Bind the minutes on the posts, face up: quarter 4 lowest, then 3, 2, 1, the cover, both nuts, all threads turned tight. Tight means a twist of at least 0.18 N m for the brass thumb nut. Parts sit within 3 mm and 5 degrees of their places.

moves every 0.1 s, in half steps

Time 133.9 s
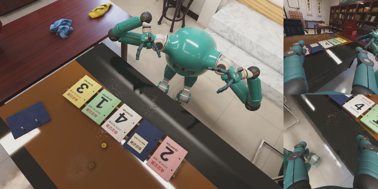C559 R532737463513573433402498479126t500425646i512574647m488574647e474747518 L623714406403507478478494597126t500575645i512426647m488426647e713774403

hold
R500496500 L500496500
R502488501e501490498 L502488501e505488504
R502480501e501482498 L500478503e506478508
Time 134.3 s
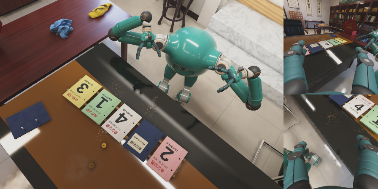C559 R532735463513573433402498479126t500425646i512574647m488574647e474746518 L623712406403506478478494597126t500575645i512426647m488426647e714772403

R502470501e502472501 L500470503e505470509
R500462500e503464503 L500462500e505464509
R500454500499500502500e503456505 L501454498e505454509
R502446501e505450507 L500446500499500502500e506446508
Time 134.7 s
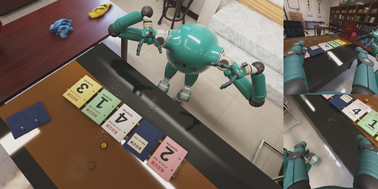C559 R532726463512573432402497479126t500425646i512574647m488574647e474738519 L623702407403506478478494597126t500575645i512426647m488426647e715764405

R502450501e503452505 L500450503e508448506
R500462500e502464504 L500462500e505460507
R500466500e502468504 L501466498e502466507
R500464500e502466504 L500464500e500464506
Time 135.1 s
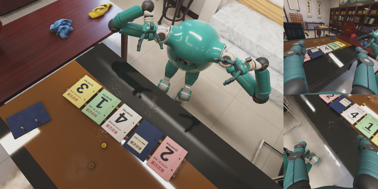C559 R532716464512573432402497479126t500425646i512574647m488574647e475729520 L623693407403506478478494597126t500575645i512426647m488426647e716754406

R500464500e502466504 L500464500e500464506
R500460500e502464504 L500462500e502460504
R500464500e502466504 L500464500e502462504
R500466500e502468504 L500466500e502464504
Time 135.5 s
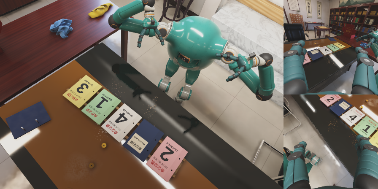C559 R532708464512573432402497479126t500425646i512574647m488574647e476721521 L623685407403506478478494597126t500575645i512426647m488426647e717746407

R500468500e502470504 L500466500e502466504
R500468500e500470503 L500468500e500468506
R500462500e502466504 L500464500e502462507
R500460500e502464504 L500462500e503460505
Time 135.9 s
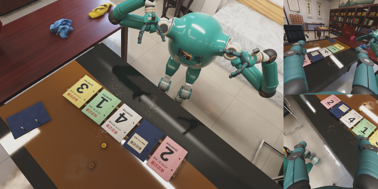C559 R532700464512573432402497479126t500425646i512574647m488574647e476713521 L623677407403506478478494597126t500575645i512426647m488426647e717738408

R500462500e502466504 L502462501e502462504
R500464500e502466504 L502464501e500464506
R500462500e502464504 L500462500e502462507
R502462501e503464505 L500462500e504460508
